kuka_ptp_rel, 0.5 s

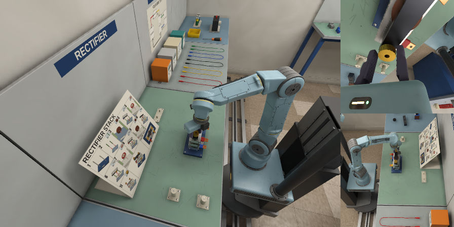R joints 31 4 53 104 -29 88 -137, 416 123 1031, 0 0 -100, -72 -69 0, 39. Torso joints 360. Base. Camera 414 634 1684, 18 -66 -73, -97 -24 -3

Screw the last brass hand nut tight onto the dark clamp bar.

PTP_REL {A1 3.88, A2 2.27, A3 5.38, A4 -1.39, A5 -2.20, A6 0.92, A7 -19.26}
GRIP(0.0)
